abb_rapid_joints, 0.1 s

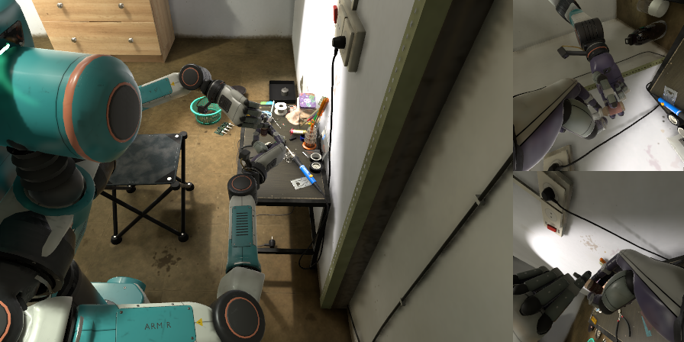R joints 84 -9 -92 83 145 25 8, 491 419 626, -26 96 6, 96 26 -7, 18, tips 15 30 122, 24 62 123, 6 62 123, -9 32 78, -19 32 70. L joints -19 45 60 129 -73 48 68, 488 426 658, 90 18 -40, -21 98 -3, 0, tips 15 -38 122, 16 -67 123, 7 -32 71, -8 -29 65, -17 -31 57. Torso joints 21. Camera 486 -317 1223, -2 70 -72, 100 2 0
T_ROB_R: MoveAbsJ [83.6,-9.2,-92.5,83.3,144.7,25.4,7.8], vmax, fine, tool0;
T_ROB_R: g_MoveTo 17.6;
T_ROB_R: Set_thumb [15.2,29.7,122.1];
T_ROB_R: Set_index [23.7,62.1,122.7];
T_ROB_R: Set_middle [6.3,62.4,123.3];
T_ROB_R: Set_ring [-8.9,31.5,78.0];
T_ROB_R: Set_little [-18.5,32.2,70.2];
T_ROB_L: MoveAbsJ [-19.5,44.5,60.1,129.4,-72.6,48.4,68.1], vmax, fine, tool0;
T_ROB_L: g_MoveTo 0.0;
T_ROB_L: Set_thumb [14.9,-37.7,121.6];
T_ROB_L: Set_index [15.6,-66.8,122.5];
T_ROB_L: Set_middle [6.9,-32.3,71.4];
T_ROB_L: Set_ring [-8.2,-29.0,64.8];
T_ROB_L: Set_little [-16.8,-31.0,56.8];
Set_torso [21.5];

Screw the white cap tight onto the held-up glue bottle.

T_ROB_R: g_MoveTo 16.9;
T_ROB_R: Set_thumb [15.2,29.5,121.9];
T_ROB_R: Set_index [23.7,59.0,122.8];
T_ROB_R: Set_middle [6.3,64.3,122.9];
T_ROB_R: Set_ring [-9.0,31.4,77.6];
T_ROB_R: Set_little [-17.7,32.9,70.3];
T_ROB_L: Set_thumb [15.9,-44.6,118.7];
T_ROB_L: Set_index [16.2,-61.7,121.7];
T_ROB_L: Set_middle [6.9,-32.3,71.5];
T_ROB_L: Set_ring [-7.8,-28.6,64.0];
T_ROB_L: Set_little [-16.4,-31.3,57.3];
